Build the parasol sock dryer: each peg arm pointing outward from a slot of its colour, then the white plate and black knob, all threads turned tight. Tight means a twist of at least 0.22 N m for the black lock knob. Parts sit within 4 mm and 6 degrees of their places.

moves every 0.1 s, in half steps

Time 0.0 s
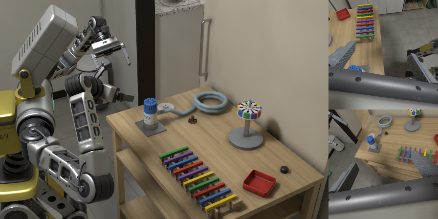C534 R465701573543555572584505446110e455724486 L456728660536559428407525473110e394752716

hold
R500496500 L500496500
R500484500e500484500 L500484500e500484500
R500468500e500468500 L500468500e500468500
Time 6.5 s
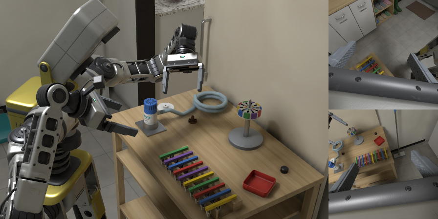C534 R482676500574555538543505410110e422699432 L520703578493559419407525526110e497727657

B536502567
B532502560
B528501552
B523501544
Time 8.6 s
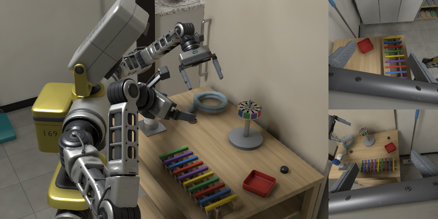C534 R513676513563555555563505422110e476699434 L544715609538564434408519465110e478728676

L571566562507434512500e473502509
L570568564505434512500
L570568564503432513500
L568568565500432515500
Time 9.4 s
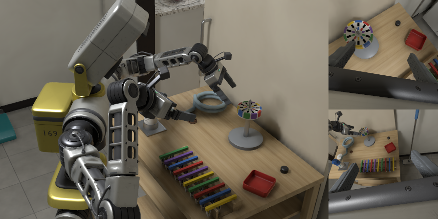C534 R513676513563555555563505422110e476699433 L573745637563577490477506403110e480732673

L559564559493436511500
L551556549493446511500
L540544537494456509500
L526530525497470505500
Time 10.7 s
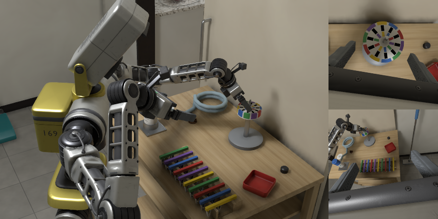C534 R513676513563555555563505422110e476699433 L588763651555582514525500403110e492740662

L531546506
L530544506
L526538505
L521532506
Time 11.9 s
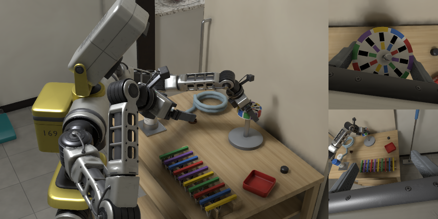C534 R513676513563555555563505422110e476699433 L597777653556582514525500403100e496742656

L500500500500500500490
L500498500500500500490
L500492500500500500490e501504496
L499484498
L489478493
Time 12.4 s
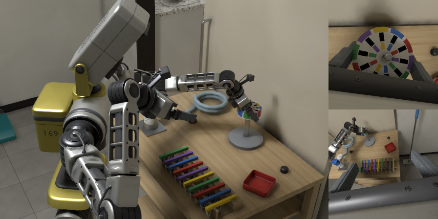C534 R513677513563555555563505422110e476699433 L597777653555582514525500403100e496743656

L477476486
L468476481
L466482479
L471488478
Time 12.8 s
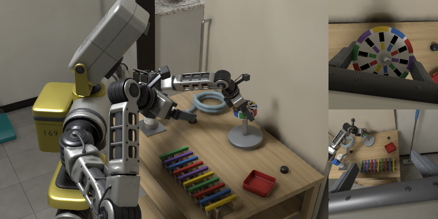C534 R513676513563555555563505422110e476699434 L592774651556581516525502403100e492744658

L473492478
L480496480
L489498485
hold
hold
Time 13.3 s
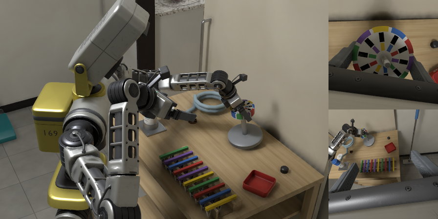C534 R513676513563555555563505422110e476699433 L589774650556581517525504403100e491744660

L503500490
L508502494
L515504498
L518504501
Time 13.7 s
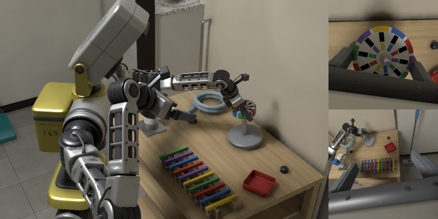C534 R513676513563555555563505422110e476699433 L591774651555582516525502403100e492743659

L520504503
L519504505
L517504505
L514502504
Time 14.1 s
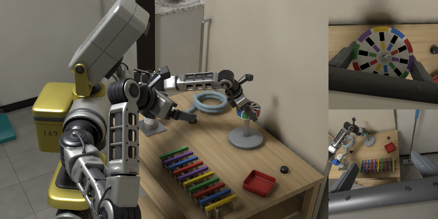C534 R513676513563555555563505422110e476699433 L596776653555582514525500403100e496743656

L508496502
L502492501
L502486501
L502482501
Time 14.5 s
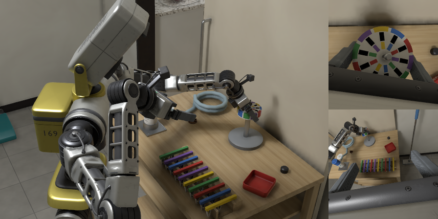C534 R513676513563555555563505422110e476699433 L597777653555582514525500403100e496743656

L502478501
L502474501
L502470501
L500466500
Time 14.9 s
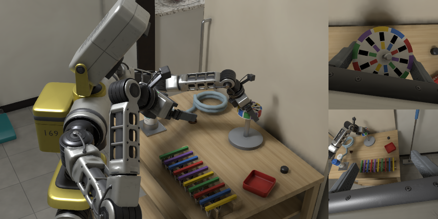C534 R513677513563555555563505422110e476699434 L597776653554583514525500403100e497742656

hold
hold
L495466497
hold
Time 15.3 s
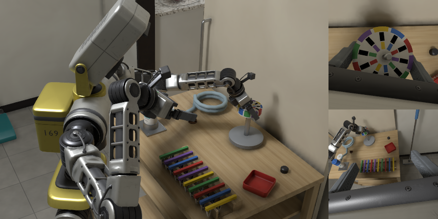C534 R513676513563555555563505422110e476699434 L597774653554583514525500403100e497742656

hold
L497480497
L495482497
L487480493
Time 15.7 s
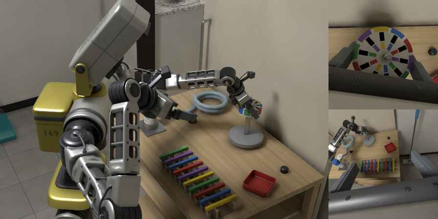C534 R513676513563555555563505422110e476699434 L597773653555583514525500403100e497742657

L482478491
L478478488
L476480488
L475482485
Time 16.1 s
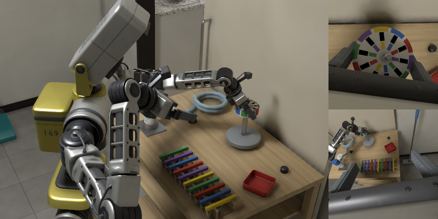C534 R513676513563555555563505422110e476699434 L593773651555583514525500403100e494742658

L475482485
L477482486
L480484489
L487486493
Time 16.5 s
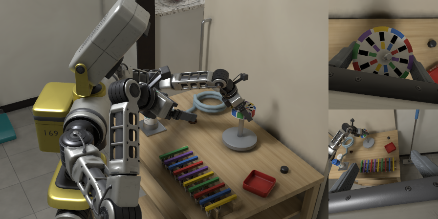C534 R513676513563555555563505422110e476699433 L589773649555583514525500403100e491743660

L491488494
L495488497
L495490497
L496490499
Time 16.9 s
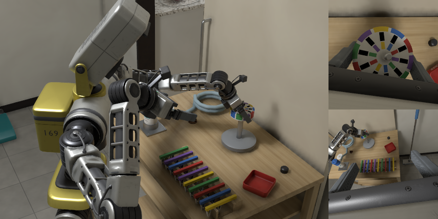C534 R513677513563555555563505422110e476699433 L589775648555582514525500403100e490744660

L497490497
L497488497
L497486497
L497486497
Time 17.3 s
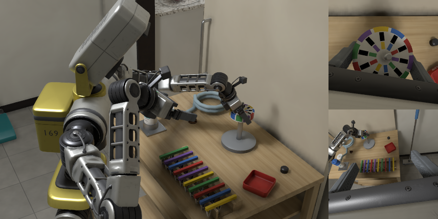C534 R513676513563555555563505422110e476699433 L589777648555582514525500403100e490744660

L496486499
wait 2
L496490499
L500504500501500498510
hold
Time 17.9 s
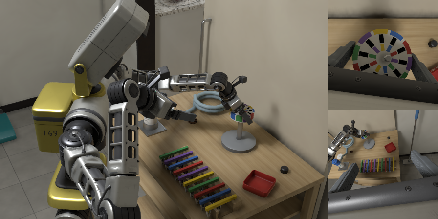C534 R513676513563555555563505422110e476699433 L589775648557581514525500403110e490744660

hold
hold
L494506498
L488492497
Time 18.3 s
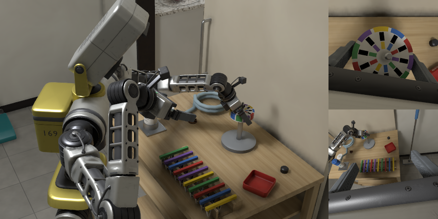C534 R513677513563555555563505422110e476699433 L588776648556582514525500403110e490745660

L481476495
L467454491
L456436486500502500460
L451436473500510500460e484486523
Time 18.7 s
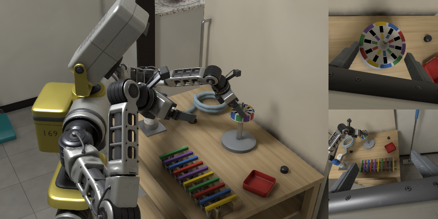C534 R513676513563555555563505422110e476699433 L581765645556581514523500403080e487742664

L454450453499522502460e488490515
L463470426499540502460e494494509
L471486406499554502460
L473498392499562502460
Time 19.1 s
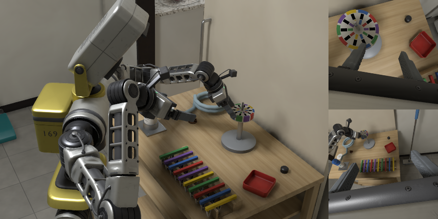C534 R513676513563555555563505422110e476699434 L573760628557582495491500400070e485741666

L474498386499566502500
L472500385499568502500
L470500387499568502484
L469500389499566502500
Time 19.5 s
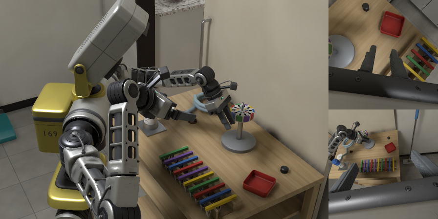C534 R513676513563555555563505422110e476699434 L567760603546583468443500418030e489742663

L469500389500566500500
L469500391500568500500
L467502396499568502500e543510447
L469508411502566501500e539508446
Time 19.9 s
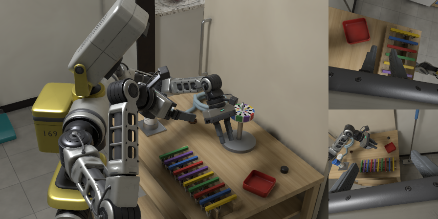C534 R513676513563555555563505422110e476699434 L561760580524583450410500456027e498744653

L474516427502566501500
L478522443500566500500
L481526456500566500500
L482530466500566500500
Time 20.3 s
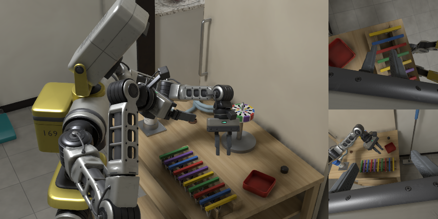C534 R513676513563555555563505422110e476699433 L556765568498584446400500504027e505744643

L484534473500568500500
L487538480501568498500
L487540486502566499500
L487540493502566499500
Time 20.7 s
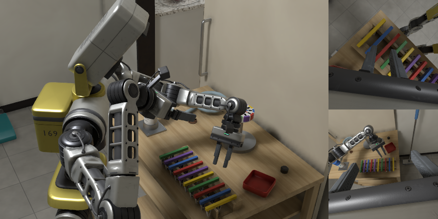C534 R513676513563555555563505422110e476699433 L553774564471584454415499552027e512742634

L490540497501566498500
L494540500501560498500
L495536503501552498500
L497526503501538498500
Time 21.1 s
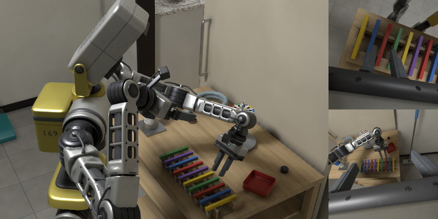C534 R513676513563555555563505422110e476699433 L551782564456585470444500583027e517739623

L499516504500524500500
L499508502500512500500
L500502500
hold
hold
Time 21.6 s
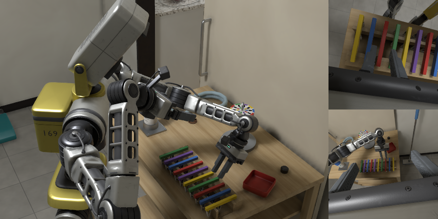C534 R513676513563555555563505422110e476699433 L551783564454585474451500587027e518737620

L500510500
L500526500
L498544499
L500556500e489522487
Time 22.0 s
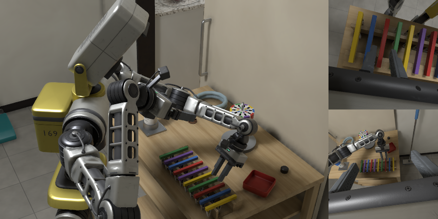C534 R513676513563555555563505422110e476699433 L551789564454585474451500587027e517739619

L498558499501500498500
L498552499
L500538500
L500524500500500500473
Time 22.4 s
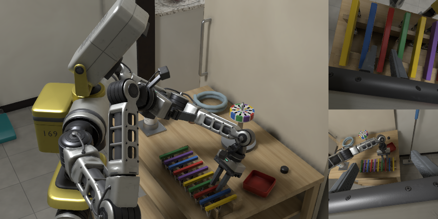C534 R513676513563555555563505422110e476699434 L551800564454585474451500587027e516743616

L500512500
hold
hold
L500502500
L500490500
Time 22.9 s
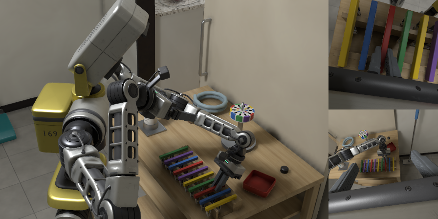C534 R513676513563555555563505422110e476699434 L551801564454585474451500587011e516743615

L500474500
L501448502
L503432505500496500500
L511438513500488500500
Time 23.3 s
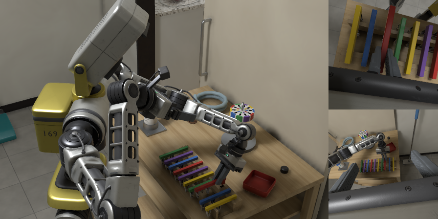C534 R513676513563555555563505422110e476699434 L551791564455585474450500586011e516741619

L524452527500476500500
L538460545499460502500
L551464559499446502500
L558464569498438499500
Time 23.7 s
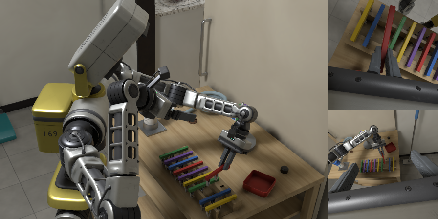C534 R513676513563555555563505422110e476699434 L559782574464585462427500569011e516738629

L563464574500436500500
L565462575500436500500
L567462575500434500500e485490543
L565462577500434500500
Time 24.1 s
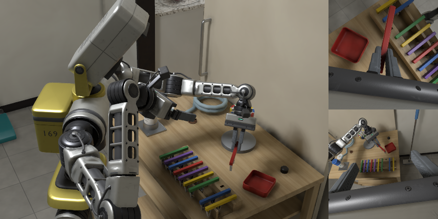C534 R513676513563555555563505422110e476699434 L573773590486585449403500526011e512735641

L564464579500434500500
L566462579501434498500
L566462581501434498500
L566462581500434500500
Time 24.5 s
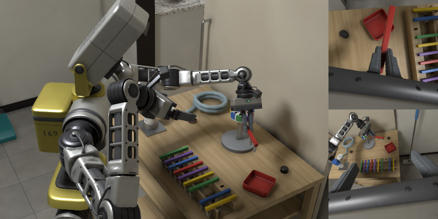C534 R513676513563555555563505422110e476699433 L587765608513585449403500476011e510731649

L566462581500436500500
L562464580502438501500
L554470578502442501500
L531486572500454500500
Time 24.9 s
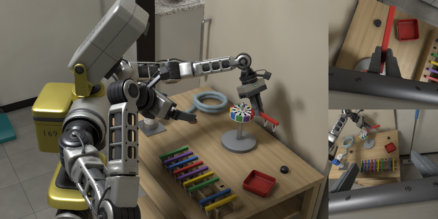C534 R513676513563555555563505422110e476699434 L600757626534585460424500435011e511726651

L508500564501468498500
L492512546501482498500
L485514525500492500500
L489510510
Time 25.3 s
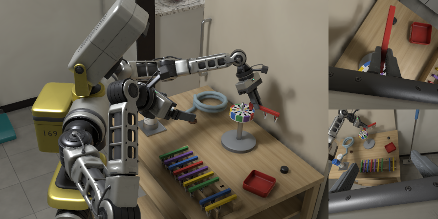C534 R513676513563555555563505422110e476699434 L599759636541585466436500423011e506727656

L495504503
hold
L500500500
hold
L501504498
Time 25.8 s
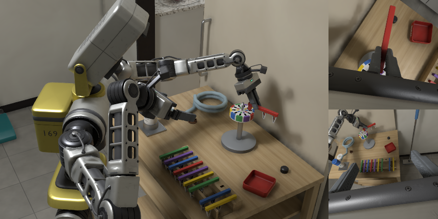C534 R513676513563555555563505422110e476699434 L599759637541585466436500423011e506727657

L501510498
L500512500
L500512500
L500512500
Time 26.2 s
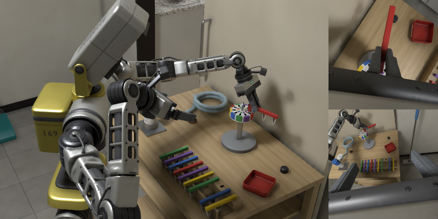C534 R513676513563555555563505422110e476699434 L599761636540585466436500423011e506728657

L500512500
L500510500
L500510500
L500512500
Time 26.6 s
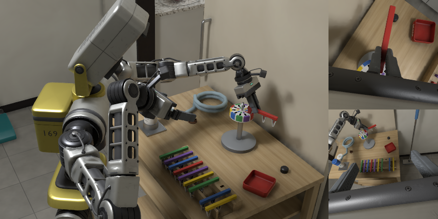C534 R513676513563555555563505422110e476699434 L599764636541585466436500423011e505729656

L500512500
L500512500
L500510500
L500510500
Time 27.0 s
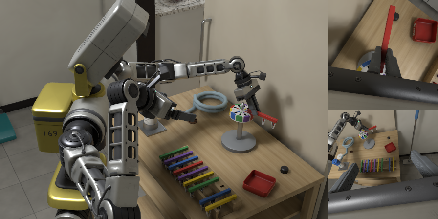C534 R513676513563555555563505422110e476699434 L599766636541585466436500423011e505730656

L500510500
L500508500
L498506499
L498504499
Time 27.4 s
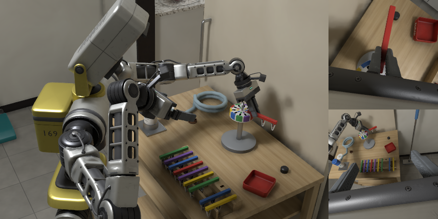C534 R513676513563555555563505422110e476699434 L599768636540585466436500423011e505730656

L500502500
hold
hold
L500502500500500500510
hold
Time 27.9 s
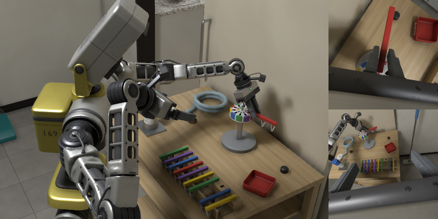C534 R513676513563555555563505422110e476699434 L599769636540585466436500423021e505730656

hold
hold
L500496500
L500484500
L500468500500502500500e504494499
